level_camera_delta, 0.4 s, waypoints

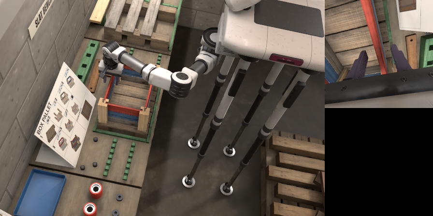R -93 1378 1123, 0 100 0, -99 0 17, 50. Base. Camera 1583, 10 81 58, 99 -12 0

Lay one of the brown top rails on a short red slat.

R500493500500500500513 B500500500
